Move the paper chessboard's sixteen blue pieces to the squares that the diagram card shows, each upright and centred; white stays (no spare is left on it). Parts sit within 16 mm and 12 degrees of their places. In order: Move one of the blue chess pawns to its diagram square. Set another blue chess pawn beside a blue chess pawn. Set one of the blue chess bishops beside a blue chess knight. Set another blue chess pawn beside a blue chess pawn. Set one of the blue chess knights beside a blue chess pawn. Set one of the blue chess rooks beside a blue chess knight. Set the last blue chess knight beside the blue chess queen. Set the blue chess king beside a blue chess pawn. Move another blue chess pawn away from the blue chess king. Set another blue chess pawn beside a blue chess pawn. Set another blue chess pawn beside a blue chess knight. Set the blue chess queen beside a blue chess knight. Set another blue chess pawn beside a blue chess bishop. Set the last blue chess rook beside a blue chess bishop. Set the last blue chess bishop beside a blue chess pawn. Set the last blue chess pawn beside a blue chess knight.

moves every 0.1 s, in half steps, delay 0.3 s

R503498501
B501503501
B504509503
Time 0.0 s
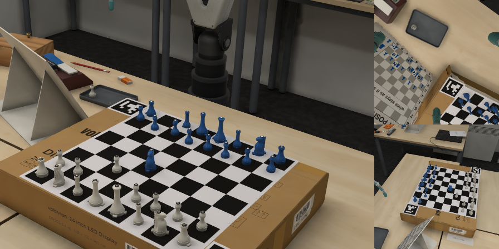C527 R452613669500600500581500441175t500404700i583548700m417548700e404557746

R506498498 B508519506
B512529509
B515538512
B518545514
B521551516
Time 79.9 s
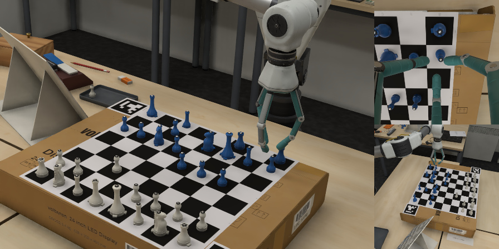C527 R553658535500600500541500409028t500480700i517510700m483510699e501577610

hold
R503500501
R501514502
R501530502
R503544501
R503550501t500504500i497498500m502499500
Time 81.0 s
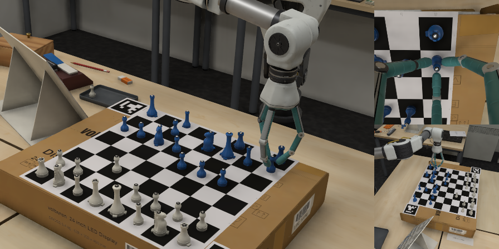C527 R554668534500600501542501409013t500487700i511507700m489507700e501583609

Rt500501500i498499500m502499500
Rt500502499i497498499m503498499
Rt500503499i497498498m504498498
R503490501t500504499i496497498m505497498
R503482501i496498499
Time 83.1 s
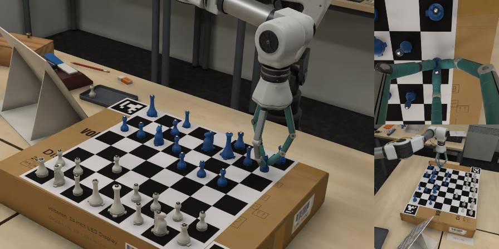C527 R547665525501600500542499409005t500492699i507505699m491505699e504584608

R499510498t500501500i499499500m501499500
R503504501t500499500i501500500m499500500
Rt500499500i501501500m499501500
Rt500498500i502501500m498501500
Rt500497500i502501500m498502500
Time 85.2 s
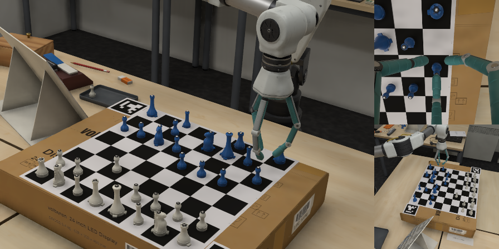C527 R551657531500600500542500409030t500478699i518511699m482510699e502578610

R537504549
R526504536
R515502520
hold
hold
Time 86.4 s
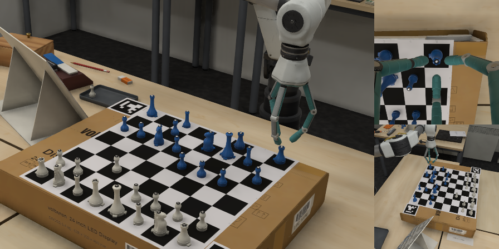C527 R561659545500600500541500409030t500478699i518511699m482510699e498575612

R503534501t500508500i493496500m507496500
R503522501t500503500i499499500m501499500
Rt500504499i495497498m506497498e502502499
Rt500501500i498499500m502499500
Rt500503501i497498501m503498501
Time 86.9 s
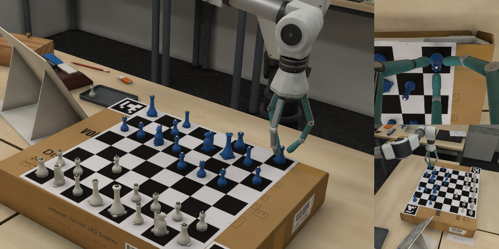C527 R561666545500600501542500409020t500484699i514508699m486508699e498579611

Rt500503501i498499501m502499501
Rt500504500i497498500m503498500
Rt500504498i495497498m505497498
R503490501t500502500i498499500m502499500
R503478501
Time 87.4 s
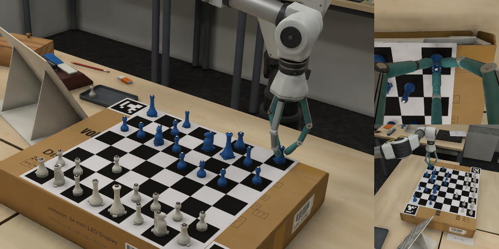C527 R561667545500600500542500409011t500488700i511506699m490506699e498579611

R503462501t500504499i495497498m505497498
R503450501
R503450501t500504499i494496498m506497498
R503458501t500504499
R503474501m505497499
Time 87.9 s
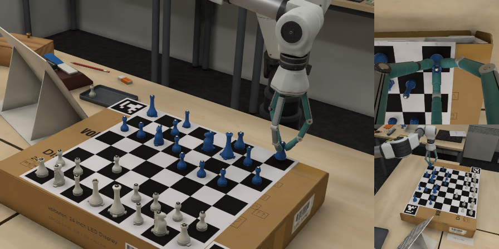C527 R561662545500600500542500409008t500489699i509505699m492505699e498577612

Ri494497498
R503496501
hold
hold
R494490508499500503500
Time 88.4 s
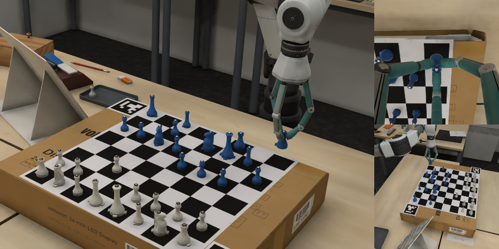C527 R561657545500600500542500409008t500489699i509505699m492505700e498574612

R482482516
R458482533e454484528
R437486546e433482541
R415492562e411484556
R400494573e400490567
R393494577e397496576
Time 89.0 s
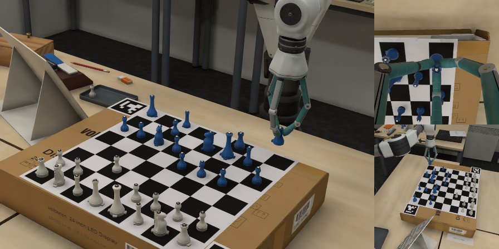C527 R556654548499600500542500409008t500489699i509505699m492505700e492571617

R391494580
R391496580
R393504579
R405524569e425516586
R420544558
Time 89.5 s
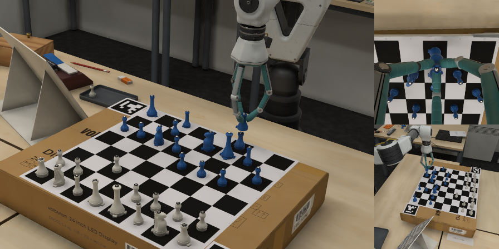C527 R534653564500600499541499409008t500489699i509505699m492505700e470570634

R449558538
R475558519
R495546510
R501534504t500503499i496498499m504497498
Rt500501500i499499500m501499500
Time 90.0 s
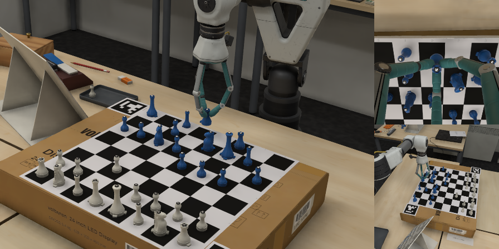C527 R515661577500600500542500409008t500489699i509505699m492505700e457575647

Rt500499500i501500500m499500500
R504500501t500499500i501501500m499501500
Rt500498500i502501500m498501500
Rt500497500i502501500m498502500
Rt500494500i504503500m494503500
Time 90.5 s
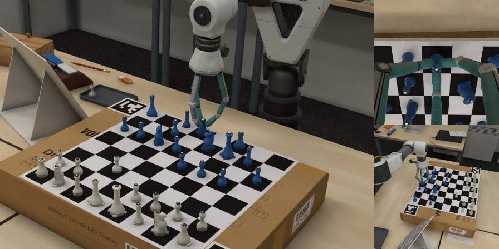C527 R515667577499600500541500409010t500488700i510506700m491505700e457578646

Rt500492500i507504500m492505500
hold
hold
hold
hold
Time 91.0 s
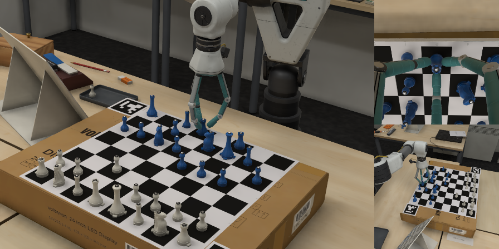C527 R515667577499600500542500409026t500480700i517510700m483510700e457578646

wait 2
R503484501499500498500e500490506
R499470503t500501500i499500500m501499500
R489454512
R476450525
R463456535
R456468544
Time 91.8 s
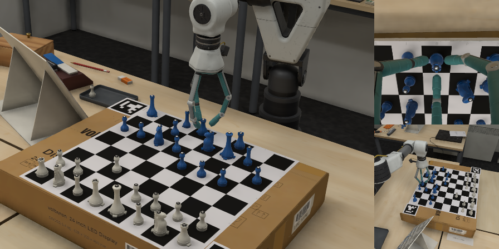C527 R515664578500600500542500409029t500479700i518511700m482511700e457575648

R459482541
R468490531
R483494518
hold
hold
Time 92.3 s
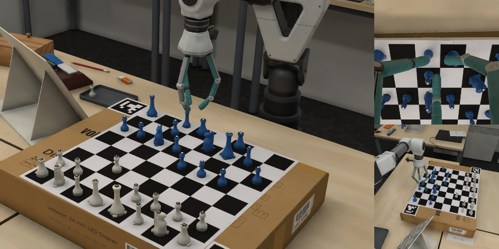C527 R506657585500600499541499409028t500479700i518511700m482510700e451574659

hold
R504514499e499504498
R504530499e500508494
R504544499
R504548499t500503500i497498500m503498500
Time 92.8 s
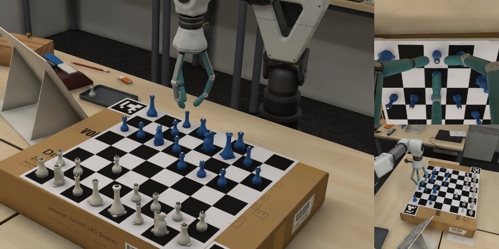C527 R505657587500600500542500409028t500479700i518511700m482510700e451575660

R503540501t500509500i492495500m508495500
R503526501t500502499i497498499m503498499
R503512501t500505499i494496498m507496498
Rt500505500i496498500m504498500
Rt500503501i497498501
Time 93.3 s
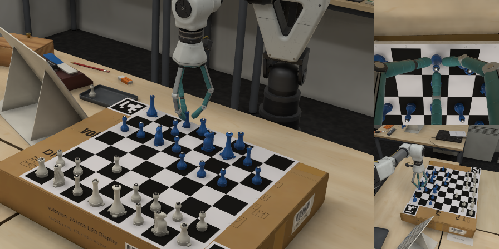C527 R505667586500600500541500409015t500486699i512507700m488507700e450578659

Rt500499500i501500500m500500501
Rt500503499i496498498m504498498
R503496501t500505499i494497498m506497498
R503490501m505497498
R503482501i496497499
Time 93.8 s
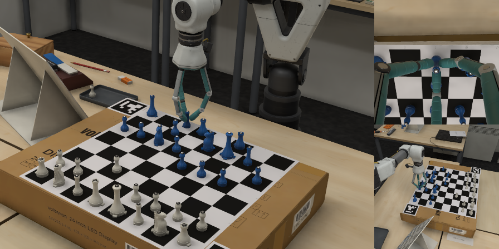C527 R505667586500600500542500409008t500488699i509505699m492505699e450579659

R504474501
R504472501
R502478499
hold
hold
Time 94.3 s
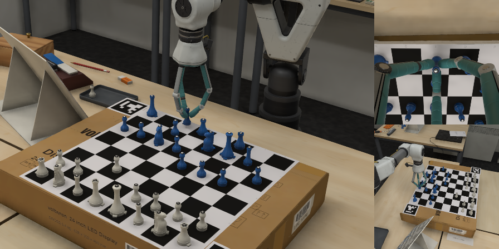C527 R505664586500600500542500409006t500490699i508505699m492504699e450577659

R503498501
hold
R501498502
R491498499
R477498495501500502500
R455496492
R439496488
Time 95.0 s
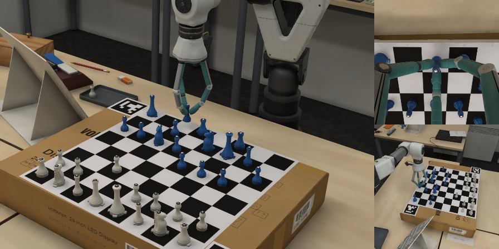C527 R504663586500600500542500409006t500490699i508505699m492504699e450577660

R424498487e485508530
R420502486
R433512488
R453520492
R476524497
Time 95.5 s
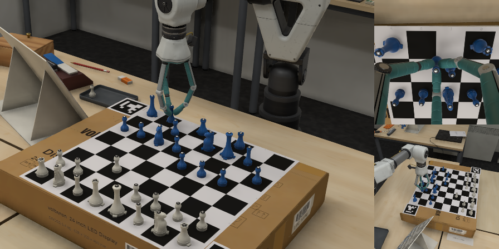C527 R491663584500600500542500409006t500490699i508505699m492504699e448578664

R491520499t500503499i496498499m503498499
Rt500501500i499499500m501499500
Rt500499500i501500500m499500500
Rt500498500i501501500m499501500
Rt500498500i502501500m498501500
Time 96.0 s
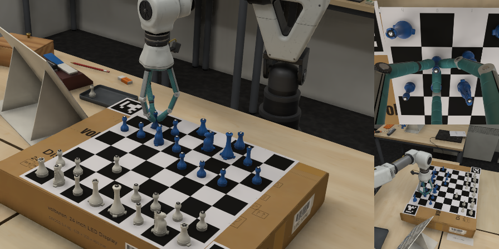C527 R484668583500600500542500409007t500490699i508505699m492505699e447581665

Rt500497500i502501500m498501500
Rt500495500i505503500m495503500
Rt500493500i507504500m493504500
Rm494504500
hold
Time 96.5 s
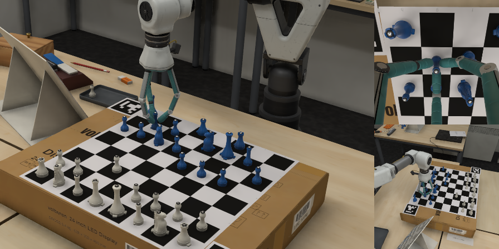C527 R484668583500600500542500409015t500485700i512507699m489506699e447581665

hold
Rm499500500
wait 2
R503484501500496500500
R506468500499490498500
R518450492499486498500
R533444485500482500500
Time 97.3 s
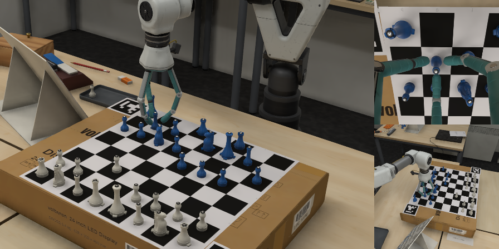C527 R484668583500600500542500409028t500480700i517510699m482510699e447581665

R553458476500480500500e519474462
R562478471500480500500
R558492472500482500500
R546498479500486500500
R528498489
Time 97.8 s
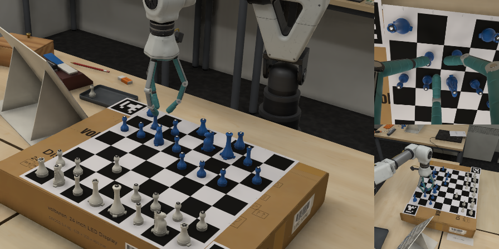C527 R490659580500600500552500415028t500480700i517510699m482510699e450576661

hold
hold
hold
R503514501
R503530501
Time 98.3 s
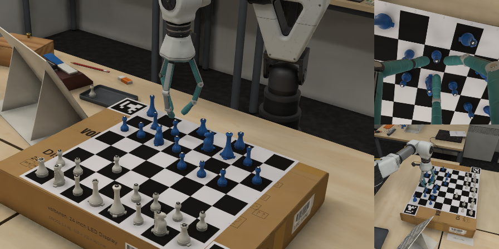C527 R497658576500600500559500419028t500480700i517510699m482510699e452576656

R501548502501500502500
R501552502t500503500i498499500m502499500
R503540501t500509500i493496500m507496500
R503526501500498500500t500502499i498499499m502499499
R503512501t500504498i494497498m506497498
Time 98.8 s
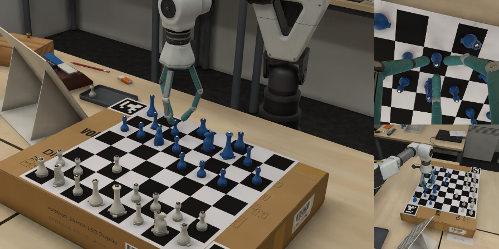C527 R497666576500600500559500419027t500481700i517510699m483510699e452579655

Rt500505500i497498500m503498500
Rt500502501i498499501m502499501
Rt500502501i498499501m502499501
Rt500501500i498499500m502499500
R503496501t500505498i495497498m505497498
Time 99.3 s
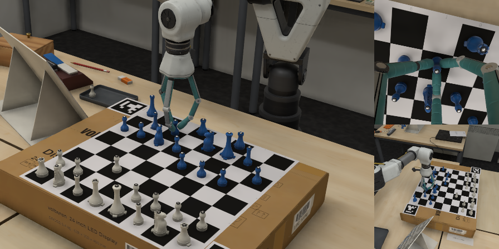C527 R497669576500600500559500420011t500489699i510506699m489506699e452581654

R503484501t500504500i497498500m503498500
R503470501t500499500i501500500m499500500e500486506
R503448501t500502499i496497498m504498498e502474508
R503432501e503468510
R504430499t500504499m504498499e504472505
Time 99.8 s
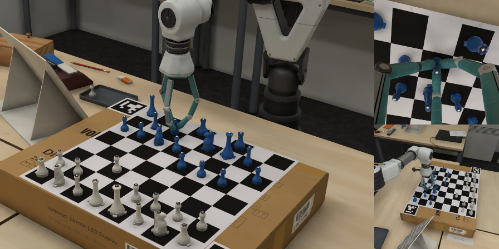C527 R497667576500600500559500419007t500491699i509505699m491505699e452581655

R504442499i496498499e504478507
R504464501
Rm504497499
hold
hold
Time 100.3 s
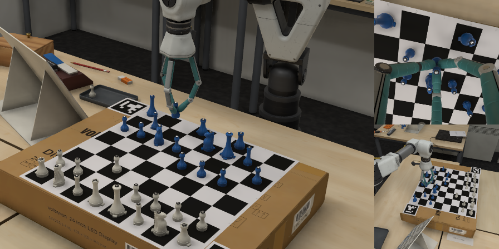C527 R497655576500600500559500419005t500491699i508505699m492505699e453574656

R492496488
R481494473
R465494452
R453494433498500501500
R438494415e522510457
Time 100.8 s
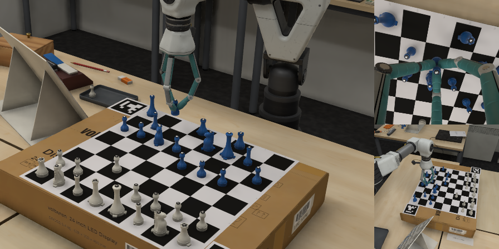C527 R496654574500600500559500419005t500491699i508505699m492505699e453574655

R431498405e529512446
R438526415e528524444
R454554435e520536453
R473570463
R489568485
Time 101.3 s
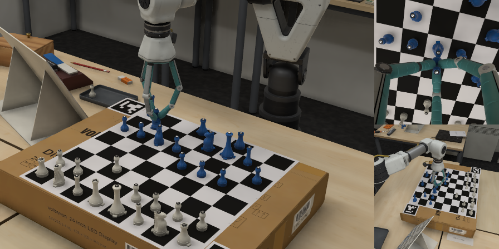C527 R483655557500600500559500419005t500491699i508505699m492505699e458577645

R497552497
R503532501498502501500t500502499i496499499m502498499
R503514501t500501500i499500500m501499500
Rt500499500i501500500m499500500
R503500501t500499500i501500500m499501500
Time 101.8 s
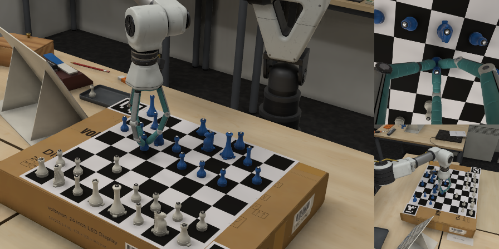C527 R479668552500600500559500419005t500491699i508505699m492505699e459584642

Rt500498500i502501500m498501500
Rt500497500i502501500m498501500
Rt500494500i505503500m495503500
Rt500492500i507504500m493504500
hold
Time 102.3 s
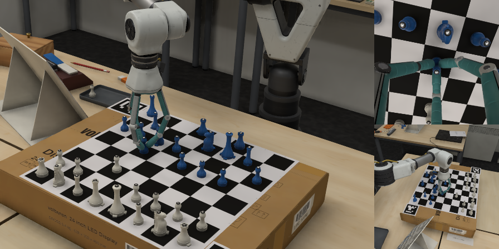C527 R479669552500600500559500419011t500488699i510506699m490506699e459584642

hold
Rt500499500
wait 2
R503480501
R503462501
R503434501
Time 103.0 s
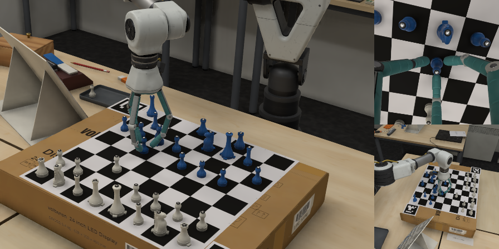C527 R479669552500600500559500419027t500480699i517510699m483510700e459584642

R505412503t500497500i503502500m497502500e508462504
R518392511t500491500i508505500m492505500e509450508
R537384524t500486500i512507500m488507500
R564392540t500484500i514508500m486508500
R584406552502500499500t500484500i515508500m485508500
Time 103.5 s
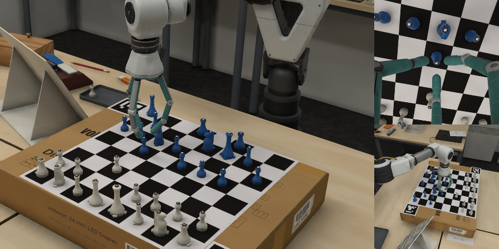C527 R479656552500600499559500419035t500476699i521512699m479512700e459578643

R600424562t500484500i515508500m485508500e506452519
R605434564t500484500i515509500m485509500
R600446560t500484500i515509500m485509500
R587454554t500484500i515509500m485509500
R566466541t500483500i515508500m486508500
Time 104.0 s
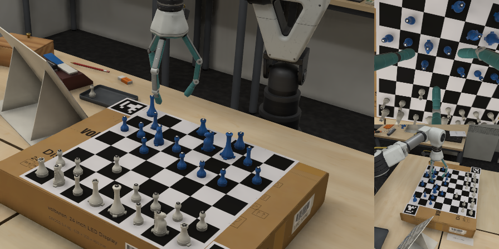C527 R497636563500600500559500419090t500448699i544525699m456525700e460566648

R550474532t500483500i514508500m486508500
R530484520t500484500i514508500m486508500
Rt500484500i514508500m485509500
Rt500484500i514509500m485509500
Ri510506500
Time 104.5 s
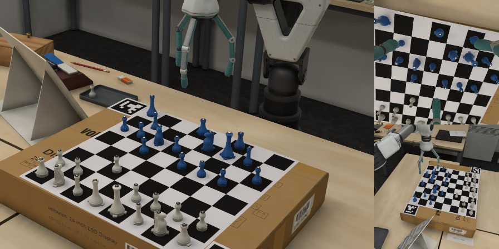C527 R510629571500600500559500419146t500420700i569539700m431539700e462561649

hold
hold
hold
hold
hold
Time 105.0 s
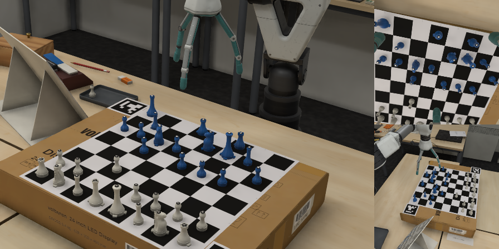C527 R511629572500600500559500419175t500404699i584549700m416548700e462561649

hold
hold
hold
hold
hold
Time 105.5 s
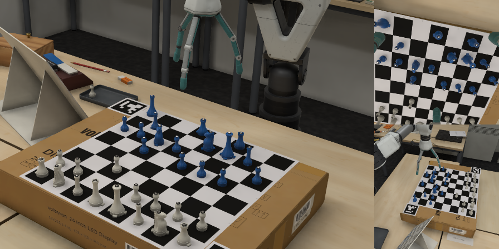C527 R511629572500600500559500419175t500404699i584549700m416548700e462561649

done
